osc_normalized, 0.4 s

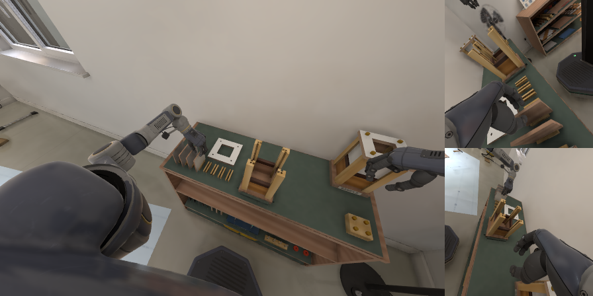R 458 -283 385, 0 -1 -100, 44 90 -1, 28, tips 14 25 125, 24 68 125, 6 69 125, -10 40 66, -21 39 59. L 495 350 142, 0 0 -100, -2 100 0, 19, tips 15 -29 124, 24 -63 126, 6 -64 125, -10 -40 66, -21 -39 59. Base. Camera 104 32 752, 59 27 -76, 41 -91 0

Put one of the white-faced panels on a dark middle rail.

[0.000, 0.000, 0.000, 0.000, 0.000, 0.000, 0.42, 0.000, 0.000, 0.000, 0.000, 0.000, 0.000, 0.000, 0.000, 0.000, 0.000, 0.000, 0.000, 0.000, 0.000, 0.000, -0.004, 0.002, -0.106, 0.006, 0.004, -0.007, 0.85, 0.001, -0.016, 0.000, 0.000, 0.036, 0.001, 0.000, 0.030, 0.001, 0.000, 0.000, 0.000, 0.000, 0.000, 0.000, 0.000, 0.000, 0.000]
